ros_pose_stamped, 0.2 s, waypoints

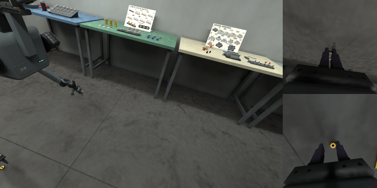R -74 -439 52, 0 1 -100, -17 -99 -1, 39. L 73 417 177, 10 42 -90, -99 11 -6, 12. Base. Camera 897 -618 1232, -5 78 -63, 97 18 16
right_pose: {position: {x: -0.0744, y: -0.4389, z: 0.0517}, orientation: {x: -0.996, y: 0.083, z: 0.002, w: 0.006}}
right_gripper: {position: 0.0390}
left_pose: {position: {x: 0.0726, y: 0.4171, z: 0.1772}, orientation: {x: -0.656, y: 0.722, z: 0.124, w: 0.181}}
left_gripper: {position: 0.0118}
base: {forward: 0.0000, left: 0.0000, turn_left: 0.000}

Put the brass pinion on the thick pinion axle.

right_pose: {position: {x: -0.0897, y: -0.4438, z: 0.0553}, orientation: {x: -0.996, y: 0.084, z: 0.001, w: 0.003}}
left_pose: {position: {x: 0.0739, y: 0.4177, z: 0.1780}, orientation: {x: -0.656, y: 0.722, z: 0.124, w: 0.181}}
left_gripper: {position: 0.0000}
